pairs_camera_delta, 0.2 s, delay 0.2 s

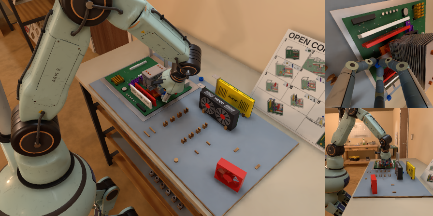R 8 -60 996, -29 34 90, 22 -89 40, 11, tips 0 -16 146, 9 3 144, -11 10 146. Base. Camera 726, -4 -70 -71

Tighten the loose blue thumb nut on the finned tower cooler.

position x=-1 y=+1 z=+2 rotation rx=+0.0 ry=+12.1 rz=+14.0 grip=-11 thumb thumb_x=+0 thumb_y=+21 thumb_z=-12 index index_x=-19 index_y=-10 index_z=-13 middle middle_x=+21 middle_y=-21 middle_z=-18 | base forward=+0 left=+0 turn_left=+0.0
